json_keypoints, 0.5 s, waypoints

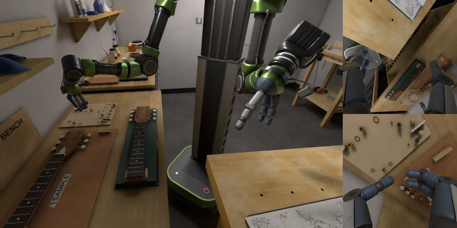R 571 -443 116, 2 0 -100, -4 100 0, 22, tips 0 -20 129, 12 20 130, -12 18 130. L 441 323 273, 27 -9 -96, 91 -31 29, 126, tips 0 75 145, 12 -74 147, -12 -74 147. Base. Camera 880 360 557, -67 -49 -56, -58 81 -2
{"right": {"points": [568.8, -443.2, 235.5, 572.3, -463.8, 115.5, 570.7, -422.0, 115.6], "thumb": [0.0, -20.0, 129.2], "index": [11.5, 19.7, 130.4], "middle": [-11.5, 18.3, 130.3]}, "left": {"points": [408.1, 334.4, 388.3, 507.2, 300.7, 294.6, 374.7, 345.3, 252.3], "thumb": [0.0, 75.2, 145.4], "index": [11.5, -74.1, 146.5], "middle": [-11.5, -74.1, 146.5]}, "base": [0.0, 0.0, 0.000]}

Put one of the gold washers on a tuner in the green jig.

{"right": {"points": [577.9, -475.1, 151.2, 577.3, -495.1, 31.7, 578.2, -460.9, 30.9], "thumb": [0.0, -15.8, 129.2], "index": [11.5, 16.0, 130.5], "middle": [-11.5, 15.6, 130.5]}, "left": {"points": [408.1, 334.2, 388.4, 507.2, 300.6, 294.6, 374.7, 345.2, 252.4]}, "base": [0.1, -0.1, 0.000]}
